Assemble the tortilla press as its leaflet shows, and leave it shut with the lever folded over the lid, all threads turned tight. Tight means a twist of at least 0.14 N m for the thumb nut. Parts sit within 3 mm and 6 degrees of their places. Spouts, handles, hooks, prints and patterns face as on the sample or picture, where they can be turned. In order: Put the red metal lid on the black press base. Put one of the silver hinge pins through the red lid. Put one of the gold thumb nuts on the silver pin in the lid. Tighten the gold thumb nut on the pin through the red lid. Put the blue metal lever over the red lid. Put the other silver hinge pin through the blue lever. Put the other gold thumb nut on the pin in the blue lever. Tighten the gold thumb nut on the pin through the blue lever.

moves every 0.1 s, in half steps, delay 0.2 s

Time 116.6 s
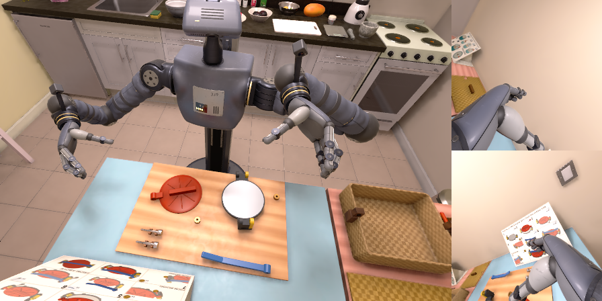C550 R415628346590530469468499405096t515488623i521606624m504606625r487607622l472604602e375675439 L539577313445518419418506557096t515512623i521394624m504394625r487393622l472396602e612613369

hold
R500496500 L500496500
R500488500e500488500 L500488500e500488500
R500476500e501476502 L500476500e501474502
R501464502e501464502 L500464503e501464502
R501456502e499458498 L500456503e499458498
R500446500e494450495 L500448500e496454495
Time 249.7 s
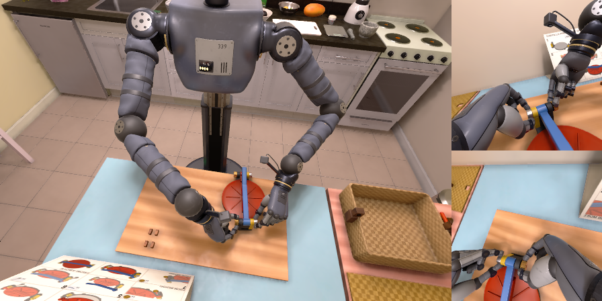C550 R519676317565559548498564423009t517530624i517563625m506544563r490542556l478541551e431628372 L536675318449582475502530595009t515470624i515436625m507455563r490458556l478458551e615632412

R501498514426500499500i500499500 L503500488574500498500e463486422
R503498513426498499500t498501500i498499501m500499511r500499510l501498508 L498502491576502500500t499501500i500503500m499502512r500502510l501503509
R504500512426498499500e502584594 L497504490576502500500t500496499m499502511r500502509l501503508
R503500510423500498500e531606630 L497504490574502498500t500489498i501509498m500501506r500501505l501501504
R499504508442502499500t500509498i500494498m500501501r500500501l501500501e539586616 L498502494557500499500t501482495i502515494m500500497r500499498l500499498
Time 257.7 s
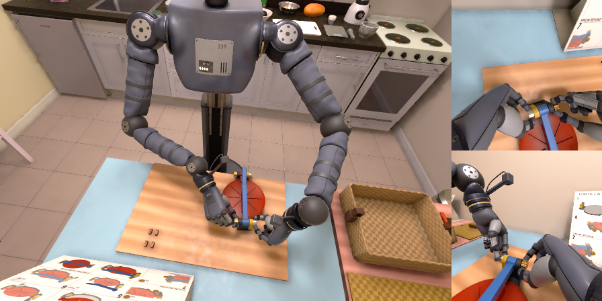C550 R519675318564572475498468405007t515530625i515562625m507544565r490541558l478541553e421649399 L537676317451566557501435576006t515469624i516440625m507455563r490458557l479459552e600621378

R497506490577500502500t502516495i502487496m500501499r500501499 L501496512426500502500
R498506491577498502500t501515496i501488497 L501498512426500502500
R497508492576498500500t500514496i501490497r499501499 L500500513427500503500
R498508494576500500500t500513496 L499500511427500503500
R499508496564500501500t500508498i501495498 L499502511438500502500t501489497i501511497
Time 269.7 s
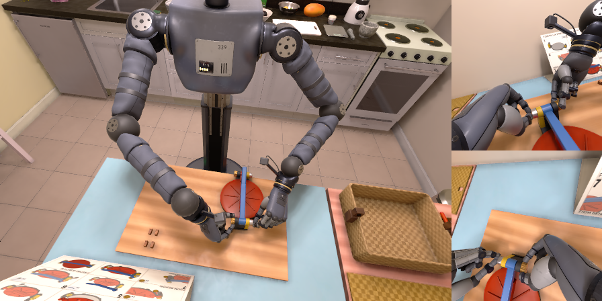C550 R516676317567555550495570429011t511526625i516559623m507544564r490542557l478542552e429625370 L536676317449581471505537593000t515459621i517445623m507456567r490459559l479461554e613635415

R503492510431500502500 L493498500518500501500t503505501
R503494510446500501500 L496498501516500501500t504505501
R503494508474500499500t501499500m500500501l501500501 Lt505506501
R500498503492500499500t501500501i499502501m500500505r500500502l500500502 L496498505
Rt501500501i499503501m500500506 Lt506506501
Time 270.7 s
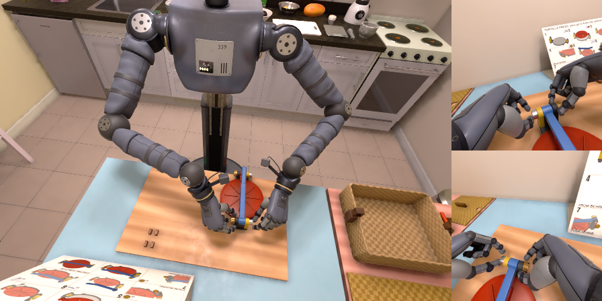C550 R517675318565574516494525403013t514526624i515565625m506543573r490540565l479539558e418630377 L535675317449584481505525597001t515465622i516439624m506457572r490460564l478461558e615630409

Rt505538482i506467482m500500497r500500497l501500497 Lt503482493i503517493m500500497r500500497l500500498
Rm500500497r500500497l500500498 Lt503489496i503514494m500500497l500499498
R500500500t507539480i507466481m500500497l500500498 Lt502490497i502513495m500500497r499500497l500499498
Rm500500497r500500497l500500498 Lt502495499i501509497m500500497r499499497l500499498
Rm500500497l500501498 Lt501499500i500505499m500500497l500499498
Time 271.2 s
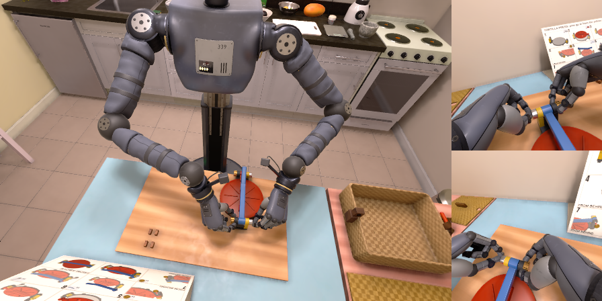C550 R517675318565574516494526403006t513530623i516559624m506544569r491540561l479539555e418630377 L535675317449584481505525597000t515456621i517446623m506457568r491459560l479460555e615630409

Lt501502501i500502500r500499498l500499498
R500500500m500500497r499501498l500501498 Lt501503501i500501500m500499498r500499499
Lr500499499
hold
Rt509538481m500501499r500501499l500501499
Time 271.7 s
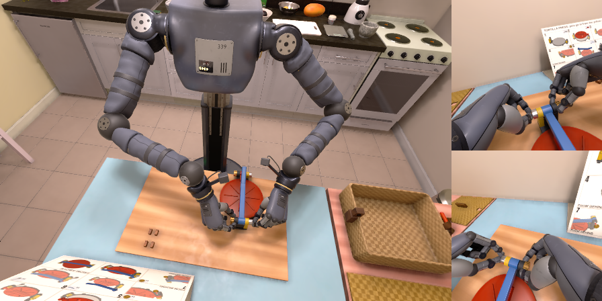C550 R517675319565574516494525403005t513531623i516559624m506544565r490541558l479540552e417630377 L535675317449584481505525597000t514458622i516446624m506456564r490458557l478459552e615630409

Rt506524491i504478490l500501500 L497502502500502500500i500501499m500500501
R502504499t501504499i501496499m500500501r500500501l500500501 Lt501506501i500496500m500500504r500500503l501501502
Rt500499500i501501500m500499501r500499501l500499501 L500500503500504500500t501512502i499490501m500501504r500501504l501502505
R500502500t500499499i500503500 L500500503500506500500t501514502i499488502m500501505r500502507l501502507
R498502501t500498499i500503500 L498500501500506500500t500512502i498489502r500501504
Rt501496500i500505501m500500501r500500501l501500501 L498500501t500506501i499495501l500500504
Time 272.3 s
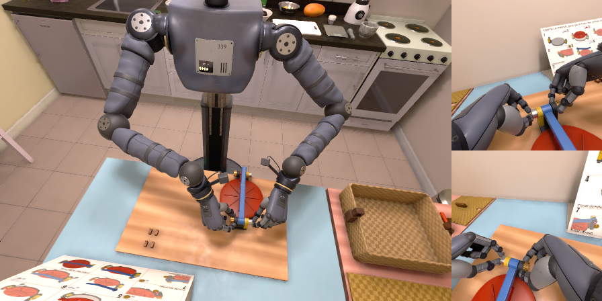C550 R517675318565574516494525403009t513528624i516560624m506544564r490541557l478541552e418630377 L535675318449584482507525597000t515463623i516442624m507456567r490458559l479460554e615629408

R495500504500502500500t501496501i499507501m500500505r500500502l500500503 L496500501t500502500i500499500m500500502r500500502
R494500505500504500500t501498501i499504501m500500506r500501504l500499503 L491500502m500500502l500500501
R492500506500504500500t501500501i499502500m500500506r500500504 L491500502m500500502r500500502
R492500503500504500500m500500505l501500502 L493498500m500500502
Rt501501500m500500504r500500502l501500502 L496500501m500500502r500500501
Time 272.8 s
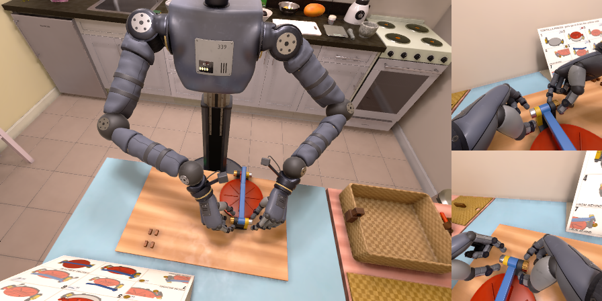C550 R516675319565574515493526404017t514524624i516568625m506543568r490541560l478540554e417630378 L534675318448584483509525596014t515474624i515433626m507457571r490460565l478461560e616629407

Rr500500502 L497500500m500500502
Rt501500500r500500502l500500502
Rr500500502
Rt500501500i500499500m500500501r500499502l500499502 Lt500498500i500502500
Rt501508499i501493499m500501500r500499501 Lt501492498i501509498r500500499l500500499
Rt500501500i500500501m500500501r500500501 Lt500499500i500502500r500500501l501500500
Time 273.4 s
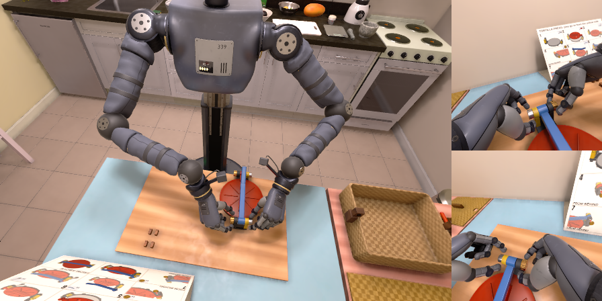C550 R515675319566574514491526404016t515525624i515568625m507543573r490541564l478540558e416631379 L533675318448584483509525596014t515474624i515433626m507457574r490460566l479461560e615630407

Rt500506499i500495499 Lt500494499i500506499r500501500
Rt501518494i502482494m500500497r500500498l501501498 Lt501484495i502516494m500500498r500500498l500500498
Rt502520494i503480493m500500497r500500497l501501497 Lt503472489i505527488m500500497r500500497l500500497
Rt503527489i505473488m500500497r500500497 Lt504468485i506531484m500500497r500500497
Rt504537482i507465481m500500497r500500497l500500498 Lt504467485i507531484m500500497r500500497l501499497
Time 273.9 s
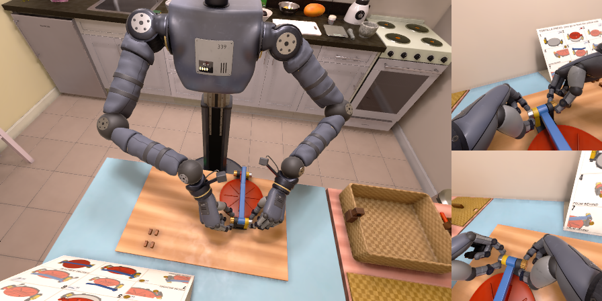C550 R515675319566574514491526404007t515531623i515563624m507543573r490540565l479539559e416631379 L533675318448584483509525596006t515469623i516438625m507457573r490460565l479461559e615630407

Rm500500497r500500497l500500498 Li506532484m500500497r500500497
Rt505537481i507464480m500500497r500500497l500501498 Lt503469486i506531485m500500497r500500497l501499498
Rm500500497r500500497l501501498 Lt503472488i506528487m500500497r500500497l500500498
Rm500500497l500501498 Lt502474490i504526489m500500497l500500498
Rm500500497r500501497l500501498 Lt502477491i504523490m500500497r500499497l500500498
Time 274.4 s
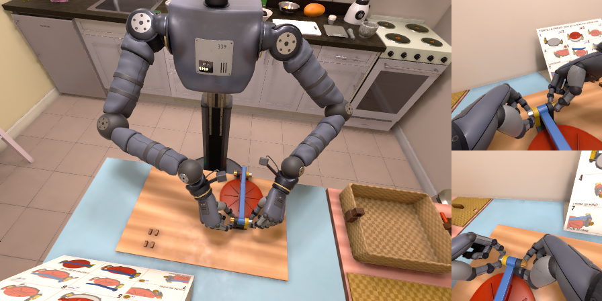C550 R515675319566574513491526404005t516533623i516562624m507543568r490540561l479540555e416631379 L533675318448584483509525596004t516467623i516439625m507457568r490460560l479460555e615629407

R500502500503500500500 Lt501480493i503520492m500500497l500499498
R500502500510500500500m500501498l500501498 Lt500482494i499518493m500499498
R500502500516500498500r499501499 L494498502t499479492i498521491r499499499l500499499
R500502500519500498500 Lt501481493i502519492m500499499l500499499
R500502500519500498500 Lt501484495i501516494r500498499
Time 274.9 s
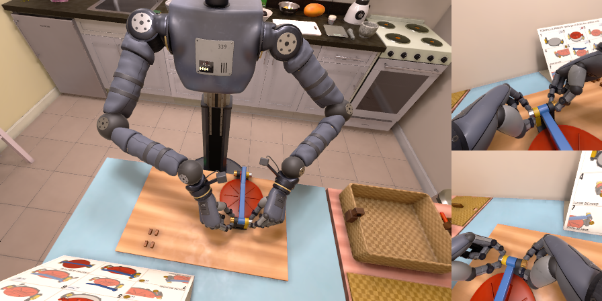C550 R515675319566574516491529405005t516533623i516562624m507544564r490541557l478542552e416630378 L533675318448584483509525596005t516468624i516439625m507456564r490459557l478459552e615630407

R500502500520500497500m500501499r500501499 Lt500482494i500518493
R500502500522500499500 Lt501482494
R500502500522500499500
R500502500523498497500
R500502500522498499500
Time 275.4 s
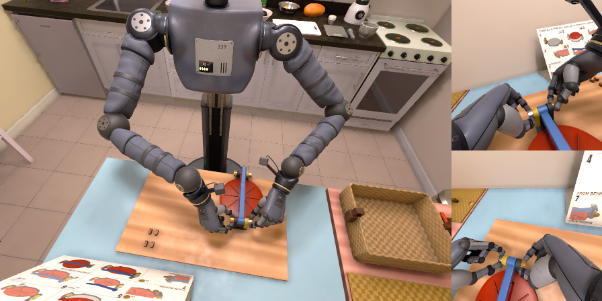C550 R515675319567568528491545411006t515533623i516562624m507545563r490542556l478542551e419628375 L533675318448584483509525596006t515468624i515439625m507455563r490457556l478458551e615629407

R500504500519500498500 Li503518493
R500504500519500498500 Lt502481493
R500502500516500498500t507538480i506465482r500501500
R500502503510500500500
R500502503
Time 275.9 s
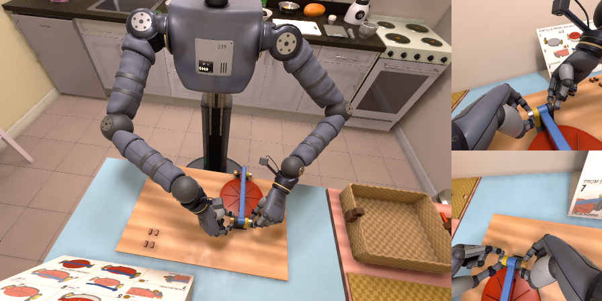C550 R515675319569561540492561421006t514532623i517561624m507545563r490543556l478542551e423626373 L533675318448584483510525596006t516468624i516439625m507455563r490457556l478458551e615629407

Lt502480493i504519492
hold
hold
Lt501478492i502520492
Rt505525490i503478491 Li501521491
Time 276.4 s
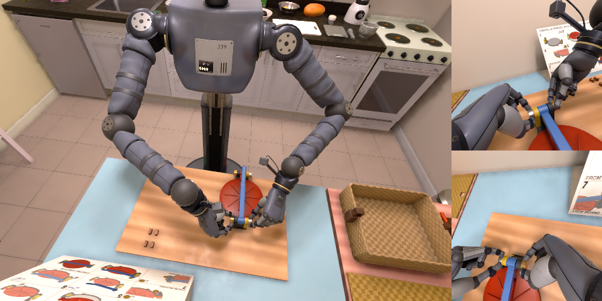C550 R515675319569559542492564423006t513532623i517561624m507545563r490543556l478542551e424626373 L533675318448584483509525596006t517468624i518440625m507455563r490457556l478458551e615629407

R500502503t501504499i500496499
Rt500499500i500501500 Li503520492
R498500501t500498500i501502500
R498500501497498500500t500497500i501503500e492494499
R500500503484500502500 Lt502479492i503519492
R498498504470500503500i500501500
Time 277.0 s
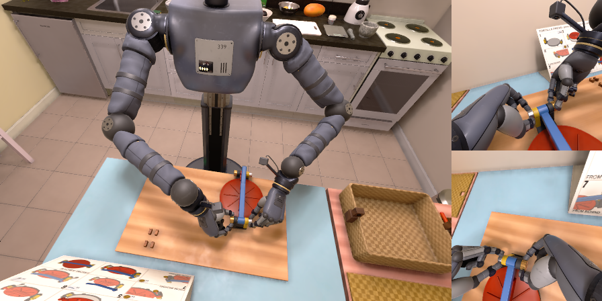C550 R515676319569559542492564423011t513529624i517564624m507545563r490543556l478542551e424626373 L533675318448584483510525596006t516468624i517440625m507455563r490457556l478458551e615629407

R499496506457500503500t500497500i499501500m500499504r500499502l500499501
R499496506452500504500t501498500i499500501m500499506r500498506l501498505
R500496507460502503500i499501501m500500506r500499504l500498504
R501496504471502502500i499501501m499500506r500497504l501498504
R501500502486500501500i499501500m499499505r500498504l501498503 Lt501481493i502517493
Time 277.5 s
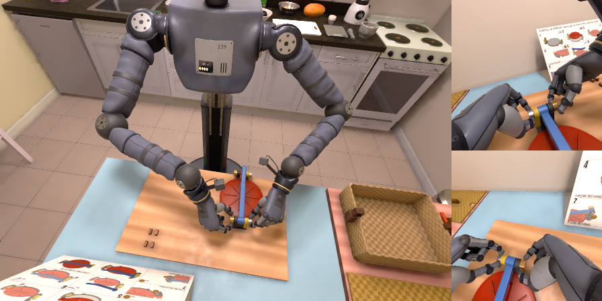C550 R514676320566572520491535407015t514526624i516566625m507544567r490542560l479540554e417628376 L533675318448584483509525596006t516468624i517440625m507455563r490457556l478458551e615630407

Rt501501500i500499500m500499505r500499505l501500504 Lt501488496i501511496
Rt502509499i501491498m500500501r500501502l500501502 Lt500492498i500507498
R500500500t501501500i500499500m500500501r500501502l500501502 Lt501489497i501509497
Rt501508498i501491498m500500499r500500499l500501500 Lt501487496i501511496
Rt502520493i503479492m500500497r500500498l500500498 Lt501484495i502513496
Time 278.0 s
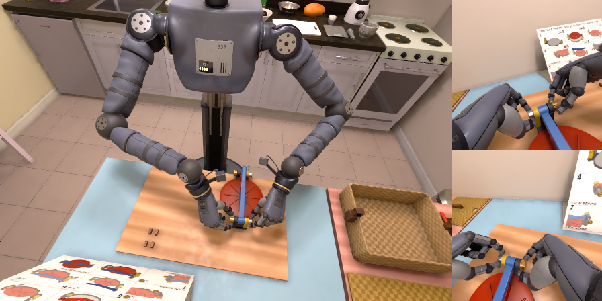C550 R514676320566574513490526404009t515530624i516564625m506544573r490540565l479539559e415630379 L533675318448584483509525596007t516469624i516439625m507455563r490457556l478458551e615630407

Rt504534485i506466483r500500497 Lt501483495i502514495
Rt504536482i507464480m500500497r500500497l501500498 Lt502479493i503518493
Rt504537482i507463480m500500497r500500497l501501498 Lt502477492i503520492
Rm500500497r500500497l501501498 Lt502475491i504522491
Ri508463479m500500497r500500497l500500498 Lt502475490
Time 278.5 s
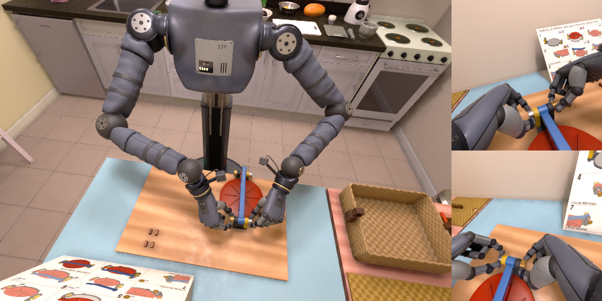C550 R515675320566574513490526404005t516533623i516562624m506544570r490540562l479540556e415630379 L533675318448584483510525596006t516468624i516440625m507455563r490457556l478458551e615629407

Rt504535482m500500497r500500497l500500498 Lt502476491
R500502500503500500500 Lt500479492i499519492
R499502498509500498500m500500497r500501498l500501498
R500502497514500499500t503534483i507463480l500501498 Lt499480493i498517493
R500502497517500499500t502527488i506470486m500501498r499501498 Lt501483494i501515494
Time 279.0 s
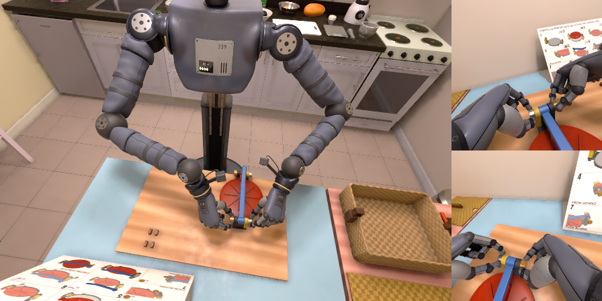C550 R514675320566574515490528404005t516534623i515562625m507544565r490540558l479540553e415630378 L533675318448584483509525596006t517468624i519440625m507455563r490457556l478458551e615629407

R500504497519500498500t501519493i504477491m500501498r499501498l500501498 Lt501487496i501511497
R500502497520500497500t501516495i503481493 Lt502485495i502512496
R499502498522500499500t502521492i504477491m500501499r500502499e509486486 Lt502483495i502514495
R500504500522500499500t503527489i504473488
R500502500520498497500t504531486i504470485
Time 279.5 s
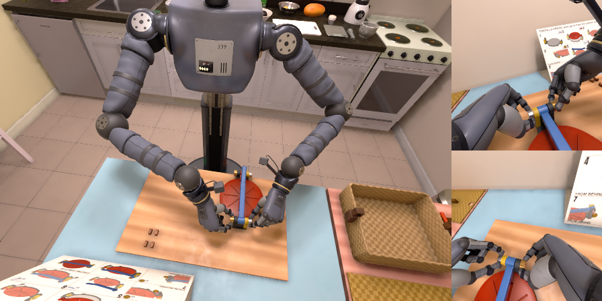C550 R514675319567569527491544411007t515532624i516562625m507545562r490542555l478542550e417628376 L533675318448584483510525596006t516468624i516439625m507455563r490457556l478458551e615629407

R502502499520498497500t505535483i504467483m500500501
R503502500520500497500t506538480i505465480
R501504502519500498500
R500504503514498499500
R501502504510498500500
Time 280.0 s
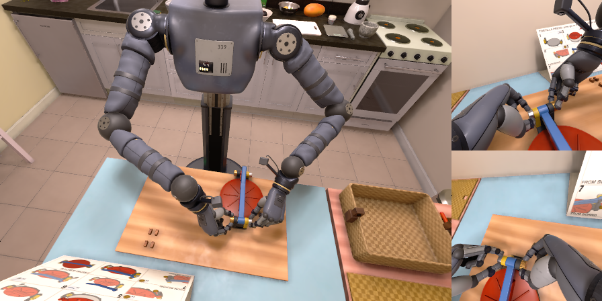C550 R514675319569561539492560420006t513532624i516560624m507545563r490543555l478542550e421626373 L533675318448584483510525596006t516469624i516440625m507455563r490457556l478458551e615629407

R501502504 Lt501484495i502513496
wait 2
R499502506t505525490i503478491
Rt501504499i501496499 Lt501485495i502512496
Rt500499500i500501500 Lt501486495i502511496
R499502506498500501500t500498500i500502500
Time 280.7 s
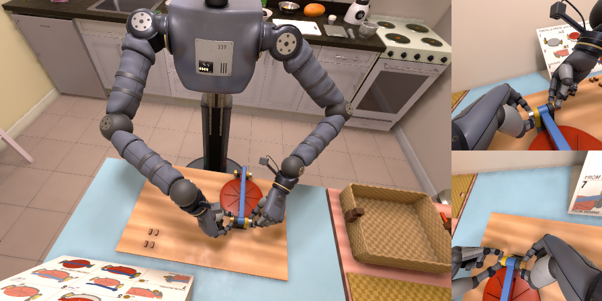C550 R514675319569559542492564424006t513532624i517560624m507545563r490543555l478542550e423625372 L533675318448584483510525596006t516469624i516440625m507455563r490457556l478458551e615629407

R499500506487500503500t500497500i500502500
R499500506474500502500i500502500 Lt501482494i502515495
R500498507461500505500 Lt501478492i502518493
R500498507454500505500i499501500 Lt502477492i503519493
R503496508457500503500 Lt502478492
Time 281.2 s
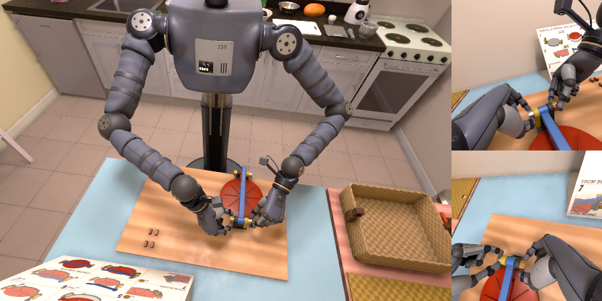C550 R514676319568563536491556418012t513528624i517564624m507545563r490543555l478542550e420626373 L533675318448584483510525596006t516469624i516440625m507455563r490457556l478458551e615630407

R502496506467500503500e482510516
R502498503481500502500 Lt501480493i501517493
Rt502502500i499501500m500498512r500497511l501497509 Lt500482494i500516494
R500500500t503511498i501493499m500498510r500497509l501497508 Lt500483494i501515494
Rt503520494i502483495m500499504r500499504l500499504 Lt501484495i502513495
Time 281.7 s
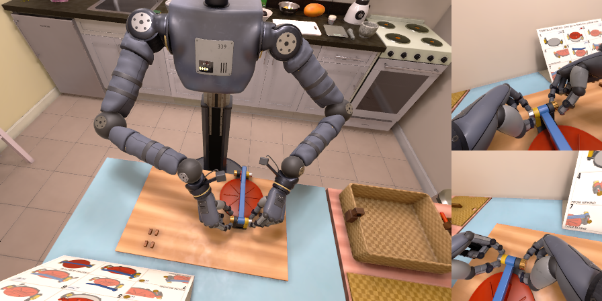C550 R514675320566574513490526404014t513527624i516566625m507545563r490543555l478542550e415629378 L533675318448584483509525596006t517468624i517440625m507455563r490457556l478458551e615629407

Rt503524491i504477491m500500497r500500497l500501498
Ri503478491 Lt501485495i502513496
Rt504533484i505467483m500500497r500500497l501501498 Lt501483494i502514495
Rt504534482i505466482m500500497r500501497l501501498 Lt501482494i502515495
Rt505536481i507464481m500500497l500501498 Li503516494
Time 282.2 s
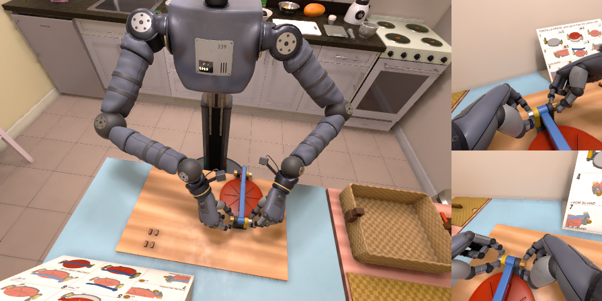C550 R514675320566574513490526404005t515533623i517564624m507543569r490540561l478540555e415629378 L533675318448584483510525596006t516468624i516439625m507455563r490457556l478458551e615629407

Rm500500497r500501498l500500498 Lt501481494
Rr500501498l500500498
hold
Rm500501499r499501499l500501499
hold
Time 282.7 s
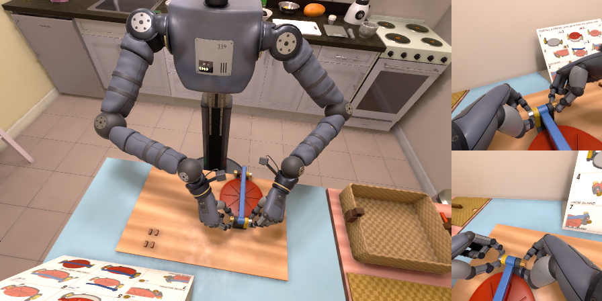C550 R514675320566574513490526404004t515534623i515563624m507543564r490542557l479541552e415629378 L533675318448584483509525596006t516468624i516439625m507455563r490457556l478458551e615629407

R500502497
Lt501483494i502515495
hold
Lt501486495i502512496
Lt501484495i502514495
hold
R499502496504500499500 Lt500491498i500507498
R499502496510500500500 Lt500490497i501508497
R499502496514500499500 Lt500491497i501507498
R499502496519500498500 Lt500493498i501505499
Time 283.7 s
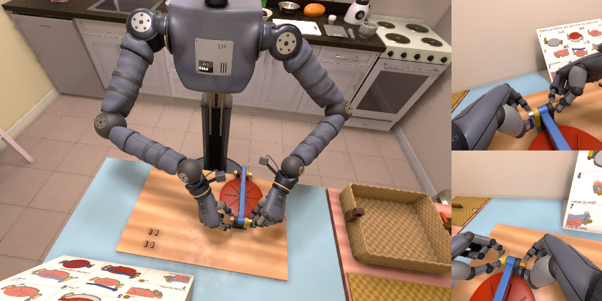C550 R514675320566574515490528405005t515534623i515563624m507544563r490542556l478542551e415629378 L533675318448584483509525596006t516469624i516439625m507455563r490457556l478458551e615629407

R499502496520500497500 Lt500491497i501507498
R499502496522500499500 Lt500487496i501511496
R499506496522500499500 Lt501485496i502513496
R500506497522500499500 Lt501483495i502515495
R500506497522500499500t505535483i506470485m500501499r500501499 Lt501479492i503518493
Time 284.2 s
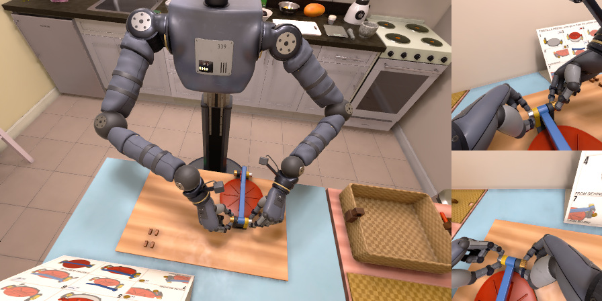C550 R514675319567569527490544411005t515533623i516562624m507544563r490542556l478542551e417626375 L533675318448584483509525596006t516468624i515439625m507455563r490457556l478458551e615629407

R499506498522498499500t506538480i506467482 Lt501478492i503519493
R500506500522498499500 Lt501480492i503518493
R500506500519500498500 Lt501481493
R500504500514500499500 Lt501482494i503516494
Rt508540479i505469484
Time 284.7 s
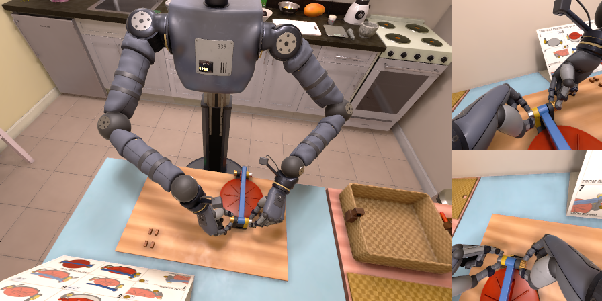C550 R514675319569561539491560421006t513532623i517560623m507545563r490543556l478542551e421625372 L533675318448584483510525596005t516468624i516439625m507455563r490457556l478458551e615629407

hold
Lt501482494i502515495
hold
Lt500483494
hold
Rt505522492i503483494 Lt500491498i501508498
Rt501500500i500499500 L502500499t501500500i501500500
R497502502t500499500i499501500 Lt500501500i500499500
Rt500498499i499503500 Lt500502500i500497500
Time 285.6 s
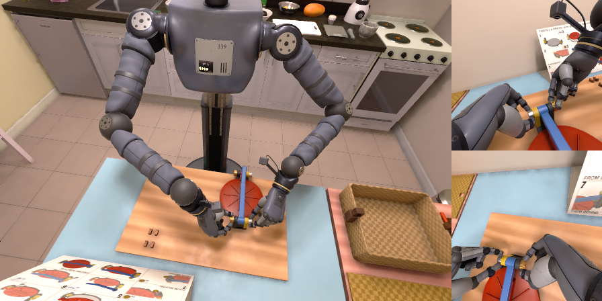C550 R514676319569559541491564423007t513531624i518560623m507545562r490543556l478542551e423625372 L533675318448584483509525596007t516469624i515439625m507455563r490457556l478458551e615629407

R491498502t500498499i500503500 L507496500t499502500i499497500
R479494499 L518490501
R469480496502500499500t500499500e473484498 L527476502
R467458493t501496501i499502501m500499504r500499502l500499501 L530460502t500501500i500499500m500501505r500501502l500501501
R470440493t502497501m500499506r500498506l501498505 L528444501t500501500i500499500m500501506r500502506l501502505
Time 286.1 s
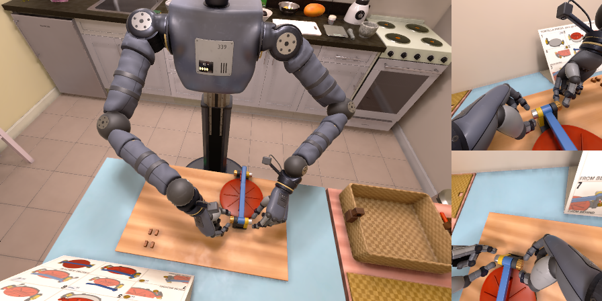C550 R511675319569559542492564424012t513528623i517564623m507545562r490543556l478542551e421625372 L536674318448584483509525596011t516472624i515435625m507455563r490457556l478458551e617628408

R475428494t502498501m500500506r500499504l500499503 L524432502t499501500i500499500m499501508r500501505l500502504
R482434496t501500500i499501501m499500506r500497504l501499505 L517438502i500499500r500501503l500500504
R489454499i499502501m499500502r500498504l501499504 L510456503m499499504r500500502l500501504
R493474500m500500502 L506476501m500500502l501501504
R497488500m500500502l500500502 L503488500m500500502r500500502
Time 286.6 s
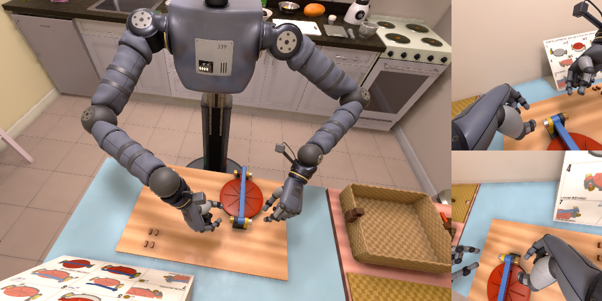C550 R504659317569559542492564424016t514525624i515567625m506544570r490540562l478540556e413617371 L542659319448584483509525596013t515473624i515433625m506457571r490459561l478460556e624616408

R500496500r500501502l500500501 L502496499m500500502r500500502
R500498500m500500502
Rm500500502 L500500500r499500502
R500500500
hold
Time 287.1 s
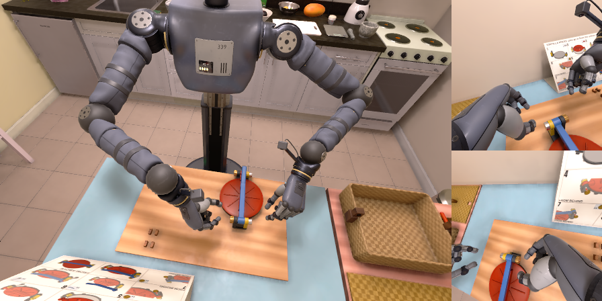C550 R504656317569559542492564424016t515525624i515568625m506544573r490540565l478539559e412616371 L543656319448584483509525596013t515473624i515433625m506457574r490459564l479461559e625614408

Lr500501501
hold
hold
hold
hold
